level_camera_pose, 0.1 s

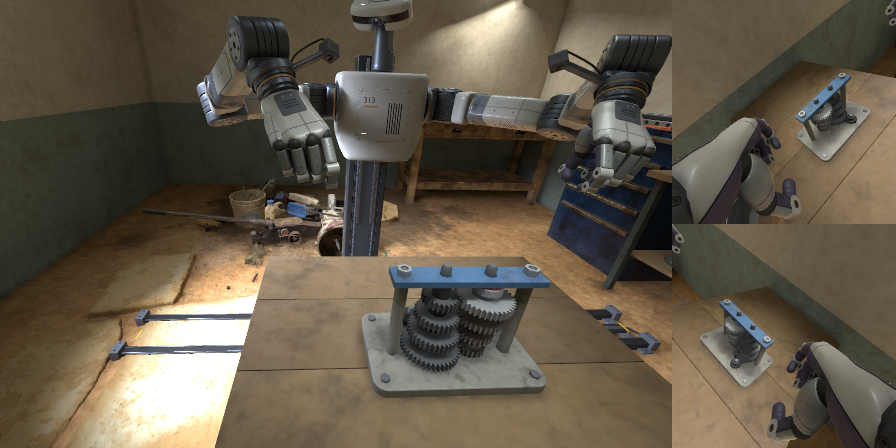R -17 143 433, 22 97 9, 40 0 -92, 29, tips 16 17 107, 17 77 108, 6 43 74, -10 40 66, -22 39 59. L 379 143 455, -20 98 6, 29 0 96, 28, tips 16 -17 107, 16 -77 108, 6 -43 74, -10 -40 66, -21 -39 59. Base. Camera 386, 1 43 90, 100 -3 0
R496536358522597509540500408029t500500500i500500500m500500500r500500500l500500500 L595536364480598506529500596028t500500500i500500500m500500500r500500500l500500500 B500500500

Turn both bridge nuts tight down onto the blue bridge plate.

done
